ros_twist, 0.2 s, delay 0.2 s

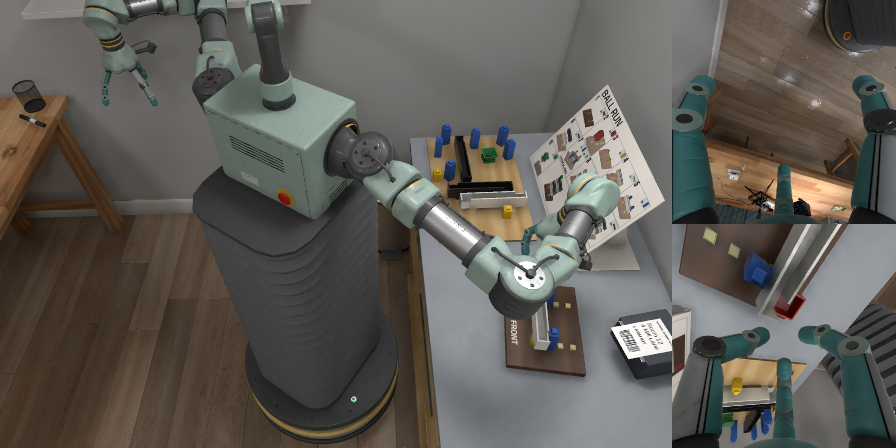R 212 -541 132, -13 26 -96, -45 85 29, 36, tips 0 -26 146, 23 13 147, -22 13 146. L 49 607 280, 0 0 -100, 0 -100 0, 142, tips 0 82 147, 71 -41 147, -71 -41 147. Base. Camera -608 -653 1170, 49 42 -77, 58 -81 -7

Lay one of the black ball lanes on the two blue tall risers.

right_twist: {linear: {x: 0.161, y: 0.169, z: -0.016}, angular: {x: -0.11, y: -0.09, z: 0.04}}
right_gripper: {position: 0.036}
right_thumb: {thumb_x: 0.000, thumb_y: 0.000, thumb_z: 0.000}
right_index: {index_x: 0.000, index_y: 0.000, index_z: 0.000}
right_middle: {middle_x: 0.000, middle_y: 0.000, middle_z: 0.000}
left_twist: {linear: {x: 0.000, y: 0.000, z: 0.000}, angular: {x: 0.00, y: 0.00, z: 0.00}}
left_gripper: {position: 0.142}
left_thumb: {thumb_x: 0.000, thumb_y: 0.000, thumb_z: 0.000}
left_index: {index_x: 0.000, index_y: 0.000, index_z: 0.000}
left_middle: {middle_x: 0.000, middle_y: 0.000, middle_z: 0.000}
cmd_vel: {linear: {x: 0.000, y: 0.000}, angular: {z: 0.00}}
